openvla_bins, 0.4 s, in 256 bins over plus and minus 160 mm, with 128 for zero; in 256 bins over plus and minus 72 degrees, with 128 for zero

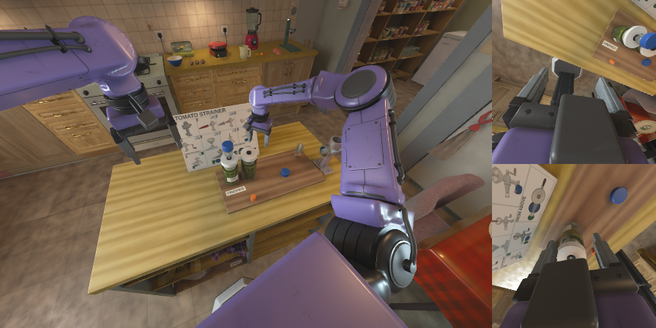R 56 -105 757, 0 65 76, 89 34 -29, 70. L -224 -36 418, 0 65 76, 84 -41 35, 94. Base. Camera 718, 0 -65 -76

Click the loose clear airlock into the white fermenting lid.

186 107 167 128 123 122 173 128 128 128 128 128 128 255 128 128 128
